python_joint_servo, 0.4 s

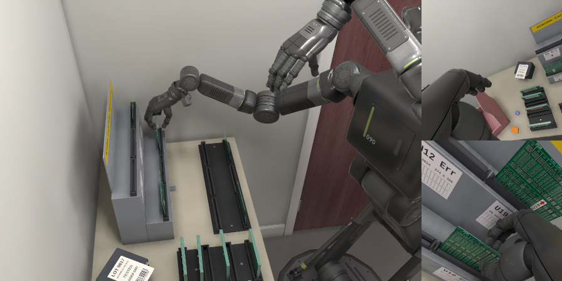R joints 35 38 14 72 28 -75 -8, 544 -579 993, 8 -3 -100, 95 -28 9, 21, tips 15 29 124, 24 65 125, 7 65 125, -10 41 63, -22 40 58. L joints 138 2 -75 70 -84 108 -109, 364 -72 1452, 0 0 -100, -100 0 0, 96, tips 15 12 123, 21 -106 124, 4 -106 125, -13 -107 122, -28 -104 102. Torso joints 376. Base. Camera 862 552 1960, -32 -67 -67, -91 42 0
right.servo_j([0.617, 0.666, 0.251, 1.252, 0.493, -1.302, -0.142])
right.gripper.move(0.021)
right.move_thumb(0.015, 0.029, 0.124)
right.move_index(0.024, 0.065, 0.125)
right.move_middle(0.007, 0.065, 0.125)
right.move_ring(-0.010, 0.041, 0.063)
right.move_little(-0.022, 0.040, 0.058)
left.servo_j([2.413, 0.027, -1.311, 1.229, -1.470, 1.882, -1.897])
left.gripper.move(0.096)
left.move_thumb(0.015, 0.012, 0.123)
left.move_index(0.021, -0.106, 0.124)
left.move_middle(0.004, -0.106, 0.125)
left.move_ring(-0.013, -0.107, 0.122)
left.move_little(-0.028, -0.104, 0.102)
torso.move(0.376)
base.move(0.000, 0.000, 0.000)

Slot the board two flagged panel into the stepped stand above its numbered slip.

right.servo_j([0.498, 0.701, 0.336, 1.498, 0.538, -1.468, -0.076])
right.gripper.move(0.022)
right.move_middle(0.007, 0.066, 0.125)
right.move_ring(-0.010, 0.040, 0.065)
right.move_little(-0.021, 0.039, 0.058)
left.servo_j([2.414, 0.027, -1.311, 1.230, -1.470, 1.883, -1.895])
